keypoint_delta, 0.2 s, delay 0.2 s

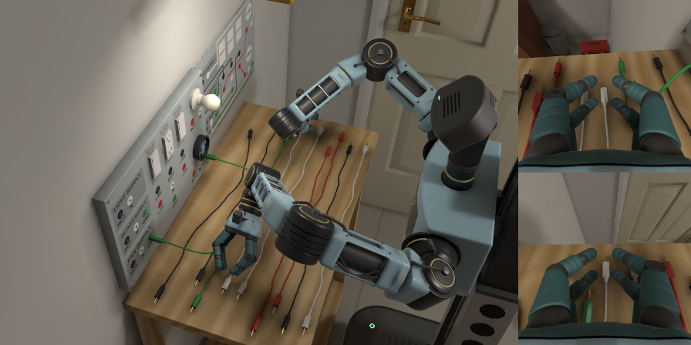R 134 1114 1322, 28 56 78, 94 0 -34, 20, tips 19 -18 131, 19 18 131, -19 18 131, -19 -18 131. L -66 1112 783, -35 56 -75, -90 0 43, 20, tips 19 18 131, 19 -18 131, -19 -18 131, -19 18 131. Base. Camera 1169, 0 71 70, 100 0 0

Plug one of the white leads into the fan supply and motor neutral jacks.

R499509494507489506499489509t500501500i500498500m500498500r500502500 L503509503498489493489489496i500501500m500500500r500500500
